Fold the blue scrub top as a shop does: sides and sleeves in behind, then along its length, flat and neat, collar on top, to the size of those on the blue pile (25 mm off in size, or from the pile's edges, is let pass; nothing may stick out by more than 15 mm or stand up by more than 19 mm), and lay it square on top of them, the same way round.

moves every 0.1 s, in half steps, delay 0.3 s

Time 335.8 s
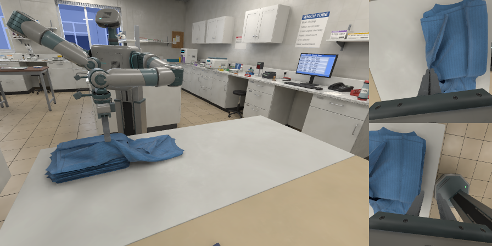C523 R381594497500600498454502589042e308483494 L421599424500600500457500590002e488532477

R516510480482472498500
R517512478481470496500
R519514476481468496500
R520516475479468495500e515506496
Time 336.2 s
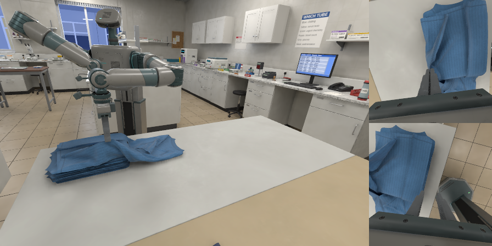C523 R383595494502599490443510582042e310483493 L421599424500600500457500590002e488532477

R521516473478466497500
R523516470476464496500
R524518468476462496500
R524518468476462496500
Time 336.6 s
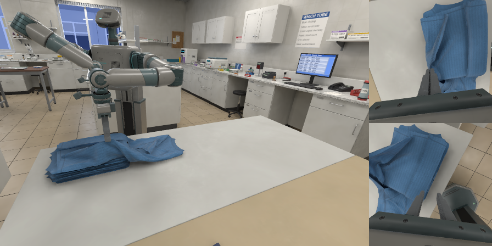C523 R386598489507598480430519569042e313484493 L421599424500600500457500590002e488532477

R524520468474462499500
R525520466473462504500
R525520466473464508500 L498496503
R526520465473464511500e544512496
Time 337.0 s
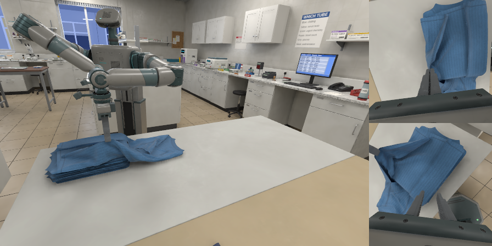C523 R390601484514594469418528550042e315487491 L421599424500600500457500590002e488532477

R526522465475464512500e544516496
R528522466475464512500e533530491
R525522466475466512500e516550484
R525522466473466511500e504564481
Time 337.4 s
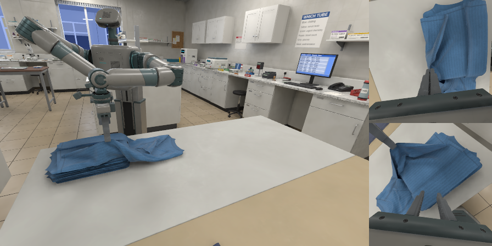C523 R395605478517590459408530527042e322490490 L421599424500600500457500590002e488532477

R524522465473466511500e498570482
R525522464475466512500e492572483
R525522464475466512500e493570486
R525522464476468510500e498558489
